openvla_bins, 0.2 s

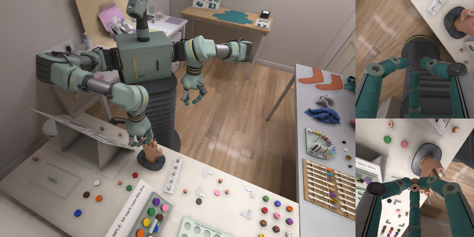R -153 96 731, -5 68 73, 52 -60 60, 13, tips 0 -15 146, 13 7 146, -11 7 146. L 53 -80 791, -6 68 73, -59 57 -57, 23, tips 0 20 146, 17 -10 146, -17 -10 146. Base. Camera 844, 6 -68 -73

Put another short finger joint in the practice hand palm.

141 110 133 128 123 122 0 128 128 128 128 128 128 128 128 128 128 128 128 128 128 128 41 128 128 128 128 128 128 128 128 128 128 128 128
